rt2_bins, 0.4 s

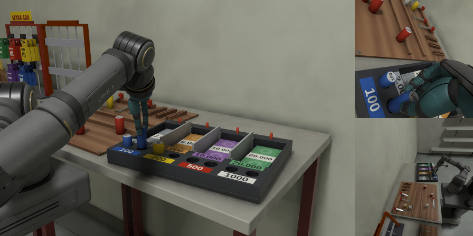R 278 -162 82, 1 -1 -100, 80 60 1, 15, tips 12 28 105, 19 55 106, 2 56 107. Base. Camera -234 -670 324, 76 59 -29, 61 -79 -1

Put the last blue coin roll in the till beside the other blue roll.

0 128 129 122 131 125 128 253 128 128 128 128 128 128 128 128 128 128 128 128
